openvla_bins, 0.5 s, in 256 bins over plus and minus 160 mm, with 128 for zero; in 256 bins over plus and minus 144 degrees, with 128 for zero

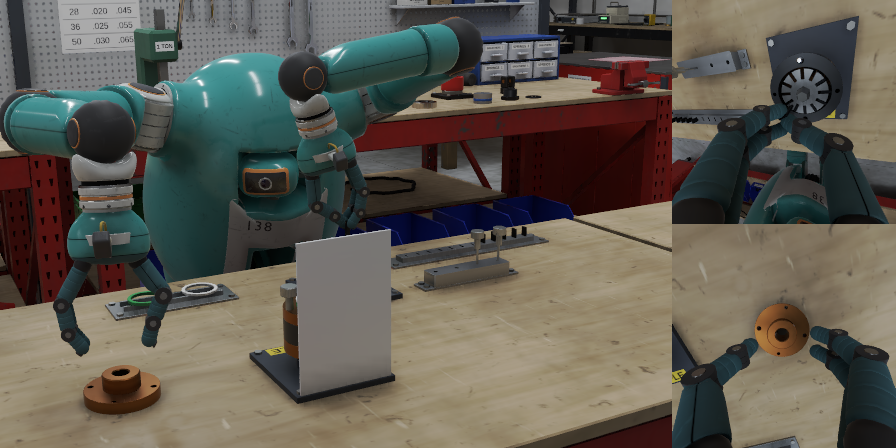R -254 130 1030, 4 99 11, -98 6 -19, 58, tips 0 -38 145, 12 37 146, -12 37 146. L 15 -9 1398, 27 88 39, -92 35 -16, 0, tips 0 5 144, 12 -5 146, -12 -2 145. Base. Camera 1320, -2 -97 -26

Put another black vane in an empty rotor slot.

128 128 128 128 128 128 117 128 128 128 128 128 128 128 128 128 131 130 129 127 128 127 0 128 128 128 128 128 128 128 128 128 128 128 128
